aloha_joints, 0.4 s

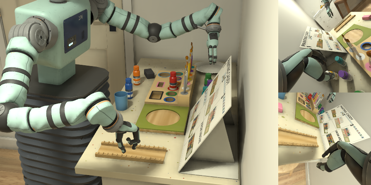R joints 15 56 -1 100 106 -87 -12, 453 -360 121, 0 0 -100, 63 77 0, 12, tips 13 22 104, 13 56 106, 5 36 62. L joints 54 32 1 67 106 -123 -14, 585 262 198, 0 -1 -100, -34 94 -1, 38, tips 13 -14 105, 18 -65 105, 4 -65 105. Torso joints 269. Base. Camera 843 -1239 780, -33 84 -44, 94 35 -3
[0.939, 0.562, 0.023, 1.170, 1.855, -2.141, -0.246, 0.48, 0.013, -0.014, 0.105, 0.018, -0.065, 0.105, 0.004, -0.065, 0.105, 0.268, 0.986, -0.018, 1.751, 1.848, -1.527, -0.206, 0.14, 0.013, 0.022, 0.104, 0.013, 0.056, 0.106, 0.005, 0.036, 0.062, 0.269, 0.000, 0.000, 0.000]

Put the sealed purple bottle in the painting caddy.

[1.004, 0.512, 0.015, 0.891, 1.875, -2.207, -0.616, 0.48, 0.013, -0.014, 0.105, 0.018, -0.065, 0.105, 0.004, -0.065, 0.105, 0.267, 0.987, -0.017, 1.752, 1.849, -1.527, -0.205, 0.14, 0.013, 0.022, 0.105, 0.012, 0.056, 0.106, 0.005, 0.037, 0.063, 0.269, 0.000, 0.000, 0.000]
